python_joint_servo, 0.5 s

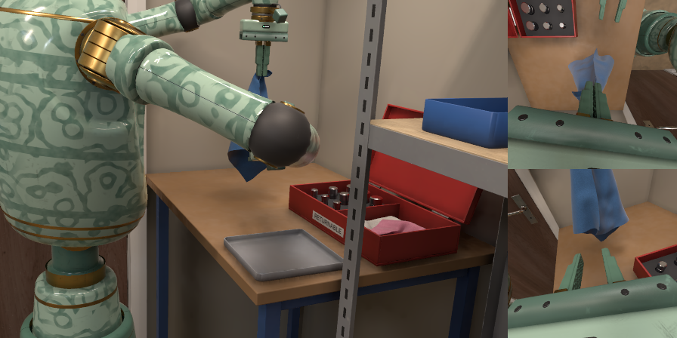R joints 69 55 -88 115 -51 23 -79, 416 -48 166, 13 94 -31, 99 -13 0, 32. L joints 110 21 -81 89 -125 133 -80, 461 74 344, 0 1 -100, -98 22 0, 2. Torso joints 371. Base. Camera -117 -1176 449, 40 88 -25, 91 -40 5
right.servo_j([1.200, 0.954, -1.544, 2.010, -0.888, 0.409, -1.383])
right.gripper.move(0.032)
left.servo_j([1.923, 0.364, -1.406, 1.557, -2.176, 2.313, -1.399])
left.gripper.move(0.002)
torso.move(0.371)
base.move(0.000, 0.000, 0.000)

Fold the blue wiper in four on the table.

right.servo_j([1.017, 0.921, -1.386, 1.976, -0.786, 0.392, -1.529])
left.servo_j([1.931, 0.365, -1.406, 1.568, -2.166, 2.313, -1.424])
left.gripper.move(0.000)
